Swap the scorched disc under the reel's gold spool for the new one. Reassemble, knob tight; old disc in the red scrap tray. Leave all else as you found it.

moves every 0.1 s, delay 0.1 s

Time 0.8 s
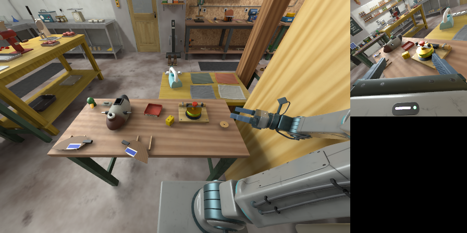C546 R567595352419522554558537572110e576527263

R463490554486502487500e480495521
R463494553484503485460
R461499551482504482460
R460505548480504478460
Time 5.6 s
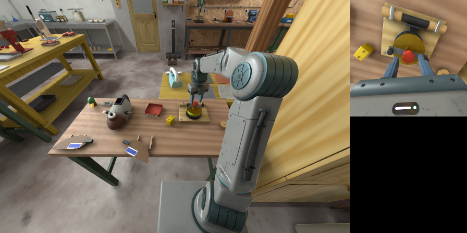C546 R533618392500600500594500534045e549532308

R500512498
hold
hold
R501500499
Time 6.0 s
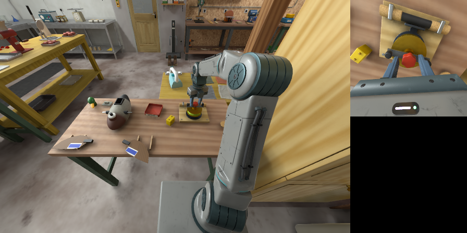C546 R533622392500600500594500534045e548532309

R501500499500500500460
R501501499500500500460
R501501499500500500463
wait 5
R501501499500475501500
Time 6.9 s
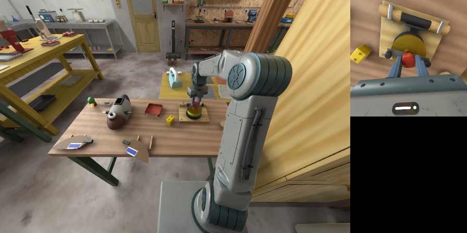C546 R533622392501600500594500534030e547532310

R501501499500450501500
R501501499500437501500
R501500499500437501500e515508509
R501500498500437501500
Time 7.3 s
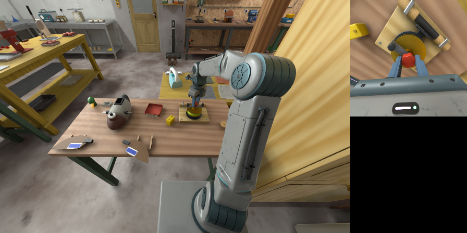C546 R533622392500600500562500578030e550533310

R501500498500437500500
R500500498500437500500e516510511
R500500498500437500500
R500500498500437500500
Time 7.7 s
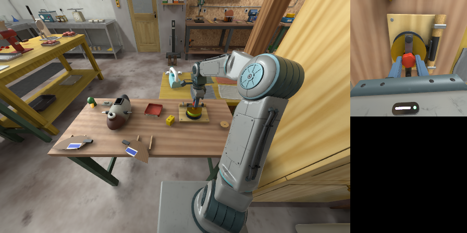C546 R532622392500600500468500595030e557534310

R500500498500437500500
R500500498500437500500e521515514
R500500498500437500500
R501500498500437500500
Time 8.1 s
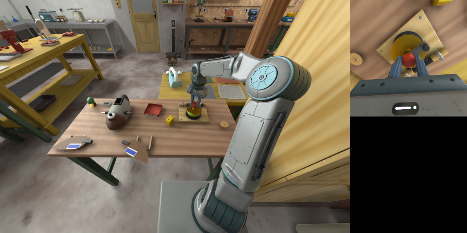C546 R532622392500600500410500545030e562536310

R501500498500437500500e521518515
R501500498500437500500
R501500498501437500500e522521516
R501500498501436500500
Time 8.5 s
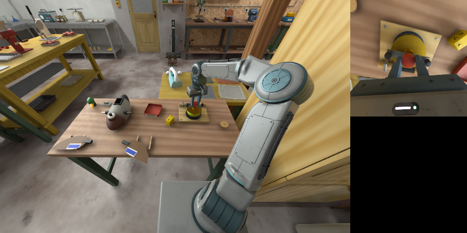C546 R532622391500600500414500449030e572542313

R501500498501436500500
R501500498501437500500e520524516
R501500498501437500500
R501500498501437501500
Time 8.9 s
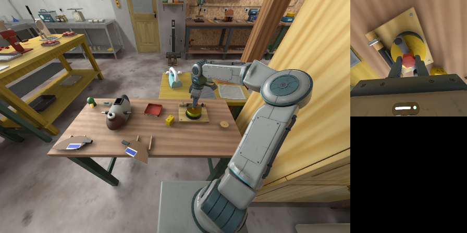C547 R532622391500600499486499401030e581549317

R501500498501437501500e517527516
R501500498501437501500
R501500498501437501500
R501500498501437501500e513528515
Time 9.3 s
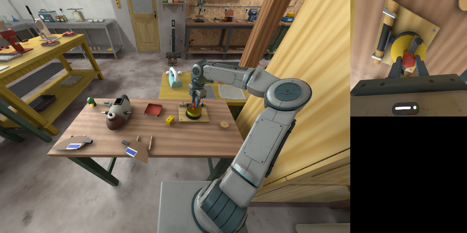C547 R532622391501600499569499427030e587558320

R501500498501437502500
R501500498501437502500
R501500498501438502500e508528515
R501500498500446502500
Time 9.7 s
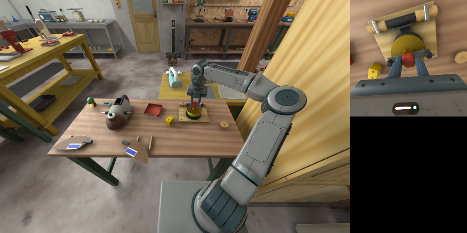C546 R532622391502600500600498507030e592566324

R501500498500455502500
R500500498500460502500e504528515
R500500498500473502500e504531516
R500500498500488502500
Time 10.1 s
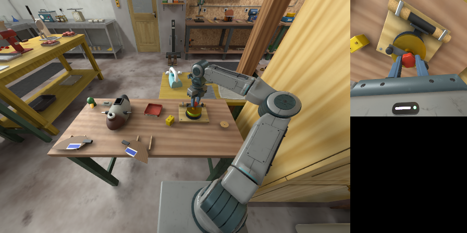C546 R532622391502600500576499565030e594575328

hold
hold
R501500498500501502515
hold
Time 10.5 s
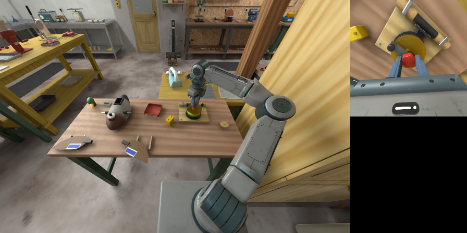C546 R532622391501600501573499569030e595576328

hold
hold
R499501499499502500500
R500501498499520500500
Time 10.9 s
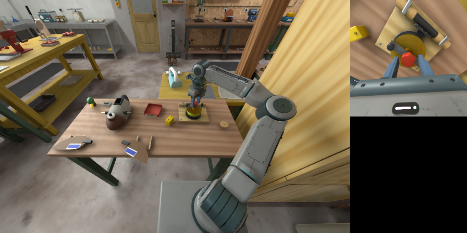C546 R532622391500600500573500568045e595576328

R500501499500544500500e493492501
R500500498500559500500
R500500499500563500500e490485498
R500499499500564500500
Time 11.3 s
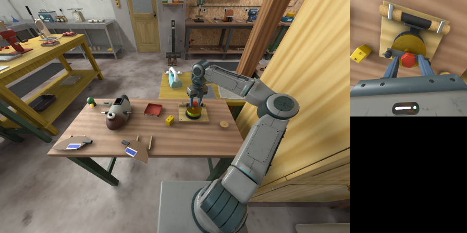C546 R532622391500600500597500524045e594572326

R501499499500564500500e489484498
R501500499500564500500
R501501499500564500500
R500500498500564500500e485484498
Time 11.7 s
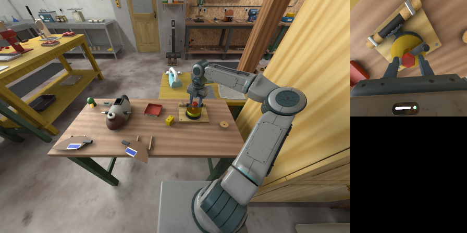C546 R532623391500600500572500431045e589560321

R500499498500564501500
R500500499500563501500
R501500499499563500500e481486500
R500500498499564500500
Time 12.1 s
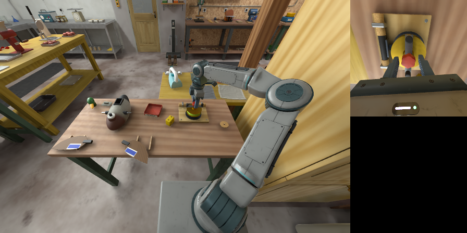C546 R532622391500600500491500400045e583552318

R501500499500564500500e481489501
R501499499500564500500
R500500498500563500500
R500500498500563500500e479491502
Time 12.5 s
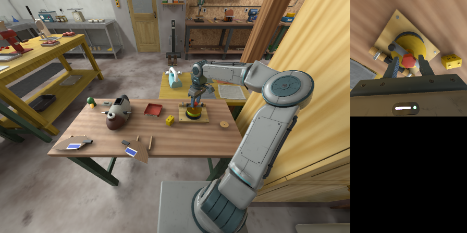C546 R532622392500600500416500446045e574544314

R500500498500563500500
R501500499500564501500
R501500499500564501500e481495504
R500500498500564500500
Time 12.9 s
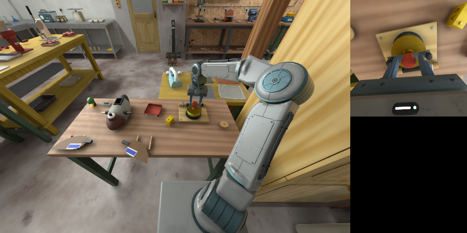C546 R532622391500600500402500521045e568539312

R501501498500563500500
R500501499500563500500e484499506
R501500498500564500500
R501500499500564500500
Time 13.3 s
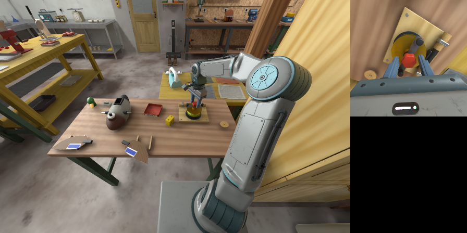C546 R532622391500600500455500589045e560536310

R501500499500564500500e486501507
R501501499500563501500
R501501498500562501460
R501500499500543500460
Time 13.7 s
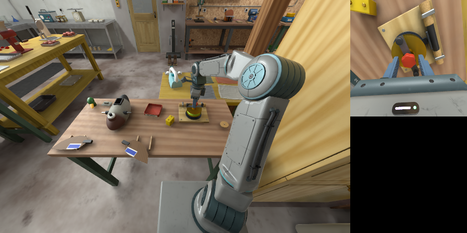C546 R532622391500600500542500591045e554534309

R500500499500520499468
hold
R501500499500498500500
R501500499500479500500
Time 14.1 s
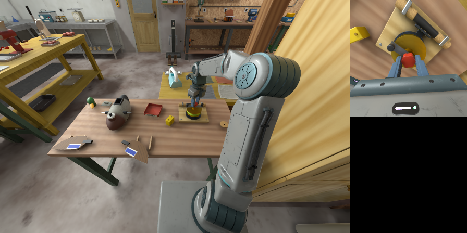C546 R532622391500600500574500567031e551533308

R501500499500455499500e514510512
R500500499501440500500
R500500499501436500500
R500500499501436500500e518512512
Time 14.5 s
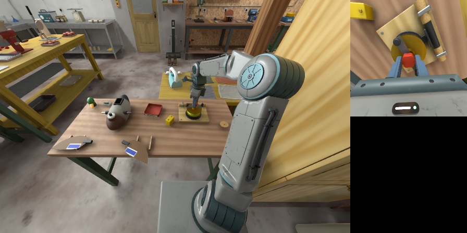C546 R532622391500600499521501598031e556534309

R500499498501436500500
R500499498501436500500
R500499498501436500500e521514513
R500499498501436501500
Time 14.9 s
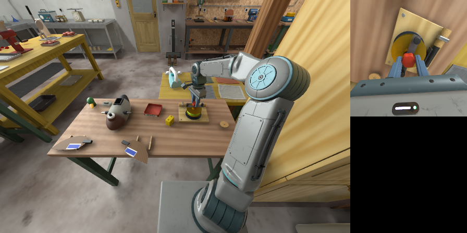C547 R532622391500600499445501584031e561536310

R500499498501436501500
R500499498501436501500e522519513
R500499497501436501500
R501499497501437501500e524522515
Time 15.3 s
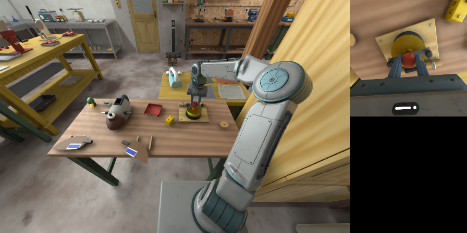C547 R532622391501600499400501498031e571542313

R501499497501437501500
R501499497501436501500
R501499497500436501500e521526516
R501499497500436501500
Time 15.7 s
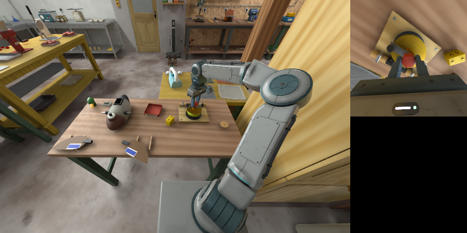C547 R532622391501600500431501428031e577546315

R501499498500437501500
R501499498500437501500e517529517
R501499498500436501500
R502499498500436501500
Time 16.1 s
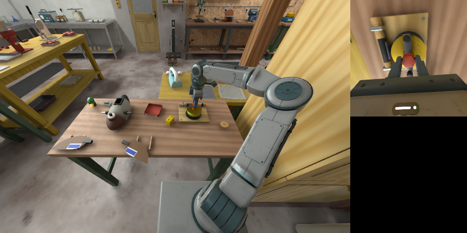C546 R532622391501600500513500401031e585555319

R502499498500436501500e510529517
R501499498500437501500
R501499498500437501500e507529517
R501499498500436501500
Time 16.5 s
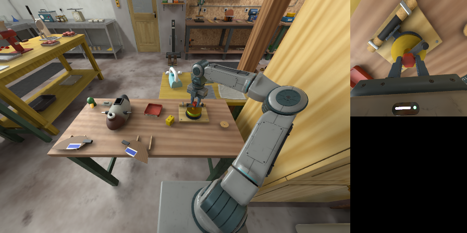C547 R532622391501600500586500449031e591564323

R501499499500436500500e504527516
R501499499500436500500
R501499499500438500500e500525515
R501500499500456500500
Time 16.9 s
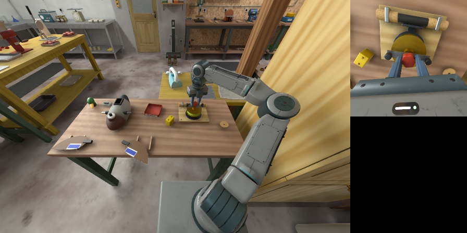C546 R532622391500600500589500546031e595575328

R501500498500480500500
hold
hold
R500500498500501500515
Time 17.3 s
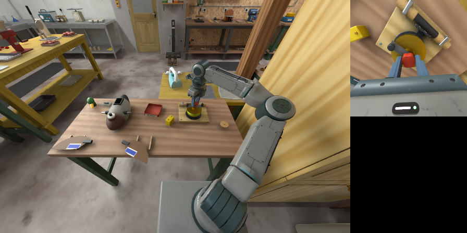C546 R532622391500600500573500569031e595577328

hold
R500500499500502500500
R500500499500520500500
R500500499500544501500e493490500
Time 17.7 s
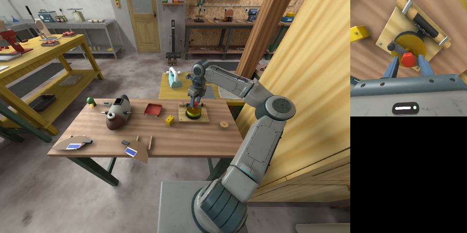C546 R532622391500600500573500568046e595576328

R501500498500560500500
R501500498500563500500e491485498
R500500499500564500500
R500500499500564501500e488485499
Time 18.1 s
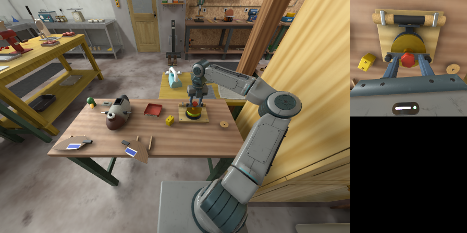C546 R532622391500600500600500491046e592568324

R501500499499564500500
R501500498499564500500e486485499
R500500499500564500500
R500500498500563500500
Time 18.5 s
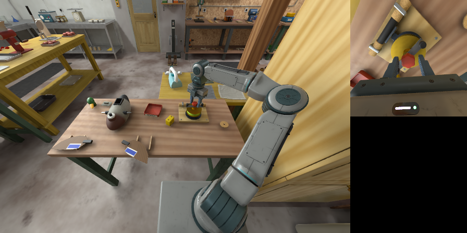C546 R532622391500600500564500423046e589561322

R501500498500563500500e483485499
R500500499500564500500
R501500499500564501500
R500499499500564501500e480487500
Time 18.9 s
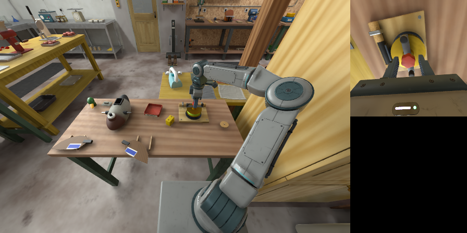C546 R532622391500600500479500402046e583552318

R500500498500563500500
R501500499499563500500e480491503
R500500498499564500500
R501500499500564500500e480493503
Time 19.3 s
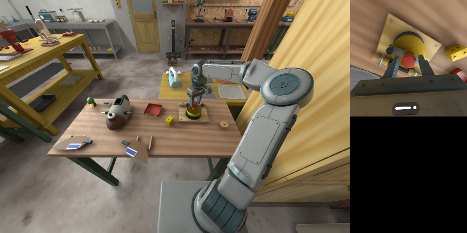C546 R532622391500600500406500465046e573543313

R500500499500563500500
R500500498500563501500
R501500498500564500500e482496504
R501500498500564500500
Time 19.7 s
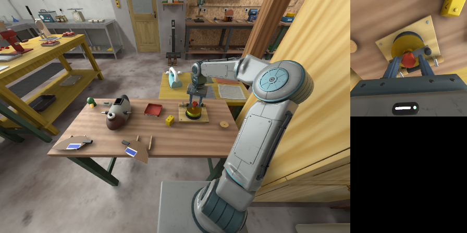C546 R532622391500600500414500552046e564537311

R501501499500564500500
R501501499500563500500e484500506
R500500498500563500500
R501500499500564500500
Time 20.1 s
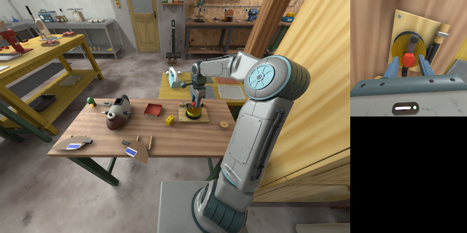C546 R532622391500600500487500599046e557534309

R501500499500564500500e487502507
R501501498500562500460
R501500498500543500460
R500500499500520500460
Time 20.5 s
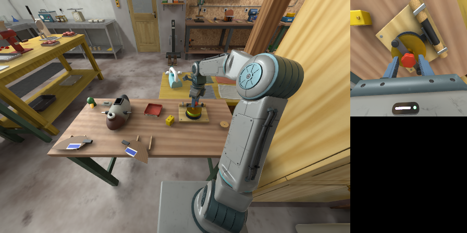C546 R532622391500600500561500579040e552533309

R500500499
R500500499500498500500
R500500499500479500500
R500500499501455500500
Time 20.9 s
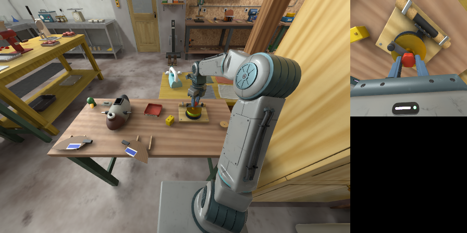C546 R532622391500600500572500569030e551533308

R500500499501440500500e518510512
R500500499500436500500
R500500499501436500500
R500500498501436501500e520513513
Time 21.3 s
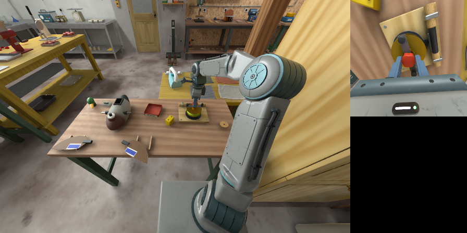C546 R532622391500600500498500600030e557535309

R500500498500436501500
R500500498501436501500
R500500498501436501500e522517514
R500500498500436501500
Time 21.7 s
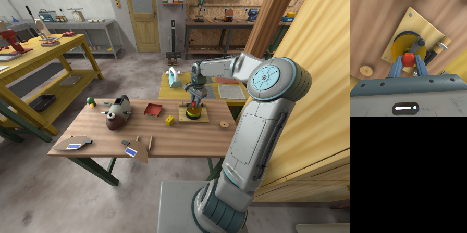C547 R532622391501600500428501569030e563537310

R500499497500436501500e524520515
R500499497501436501500
R501499497500436501500e523522516
R501499497500437501500
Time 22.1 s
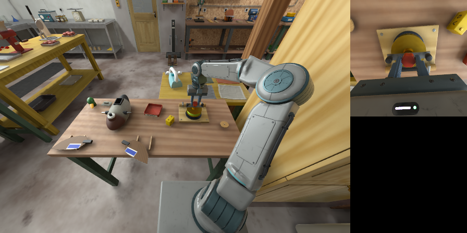C547 R532622391501600500401501487030e571542313

R501499497500437501500e521525517
R501499497500436501500
R501499497500436501500e520528517
R501499497500436501500
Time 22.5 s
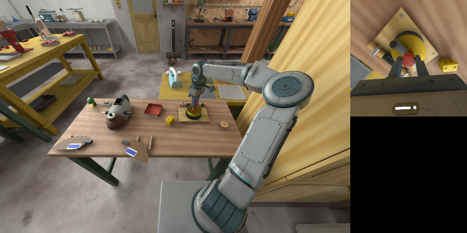C547 R532622391501600500449500414030e580549316

R501499498500437501500e516529518
R502499498500437501500
R502499498500436501500e512529517
R502500498501436501500
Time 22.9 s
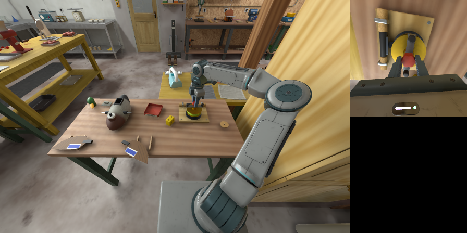C546 R532622391500600500535500406030e587557320

R502500498501436501500e509529517
R501500499501436500500
R501500499501436501500e505528516
R501500499501437501500
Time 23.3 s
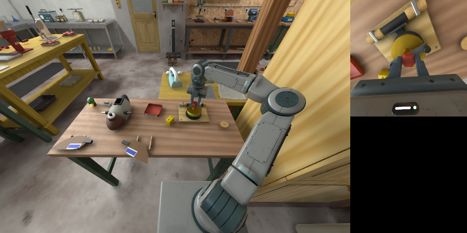C546 R532622391501600500595499470030e592566324

R501500499501437501500e503527515
R501500499501438501500
R501500499501456501500
R500500499500480501500
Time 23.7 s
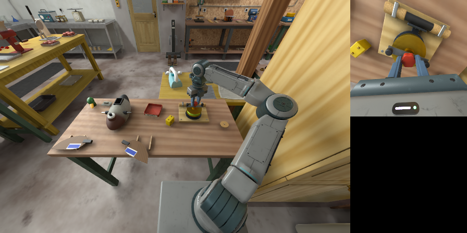C546 R532621391501600500579499562030e594576328

hold
hold
R500500499500500501515
hold
